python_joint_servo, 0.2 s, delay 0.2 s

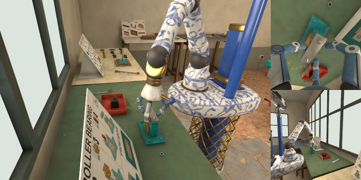R joints -19 27 22 106 -16 48 50, 430 265 96, 6 0 -100, 100 -1 6, 56, tips 0 -36 137, 31 18 137, -31 18 137. Torso joints 531. Base. Camera 624 802 508, -21 -86 -46, -97 22 2
arm.servo_j([-0.328, 0.463, 0.391, 1.850, -0.277, 0.833, 0.870])
arm.gripper.move(0.056)
arm.move_thumb(0.000, -0.036, 0.137)
arm.move_index(0.031, 0.018, 0.137)
arm.move_middle(-0.031, 0.018, 0.137)
torso.move(0.531)
base.move(0.000, 0.000, 0.000)

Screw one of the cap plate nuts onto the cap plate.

arm.servo_j([-0.319, 0.443, 0.400, 1.842, -0.266, 0.859, 0.851])
arm.move_index(0.030, 0.018, 0.137)
